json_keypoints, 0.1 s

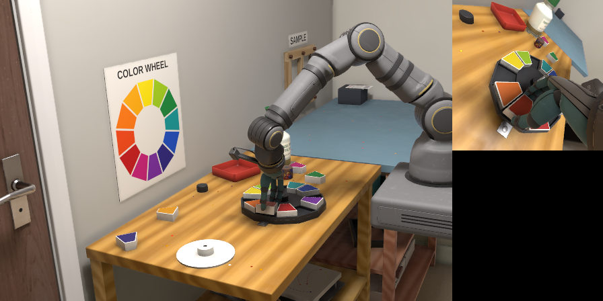R 413 231 39, 10 18 -98, 0 -98 -18, 43, tips 13 9 105, 18 64 106, 4 65 105. Base. Camera -123 1344 552, 48 -83 -29, -87 -49 -6
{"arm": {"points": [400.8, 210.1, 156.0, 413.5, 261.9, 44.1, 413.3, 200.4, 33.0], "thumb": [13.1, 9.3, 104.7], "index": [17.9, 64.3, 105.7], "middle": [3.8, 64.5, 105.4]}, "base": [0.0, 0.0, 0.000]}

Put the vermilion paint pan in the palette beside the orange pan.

{"arm": {"points": [401.3, 214.0, 154.5, 413.4, 251.7, 38.7, 413.2, 204.4, 33.1], "thumb": [14.0, 29.5, 101.6], "index": [17.5, 51.3, 103.4], "middle": [3.9, 56.7, 104.0]}, "base": [0.1, -0.1, 0.000]}
